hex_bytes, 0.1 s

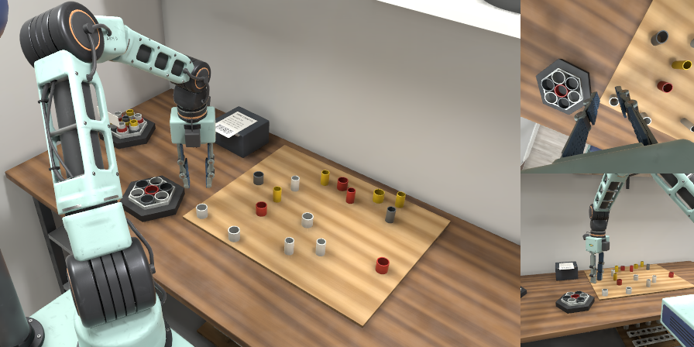R -141 815 1064, 0 100 5, 100 0 5, 38. Base. Camera 907, 1 60 80, 100 -1 0

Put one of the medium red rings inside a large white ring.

7A99298058027ED75AB8A800800800
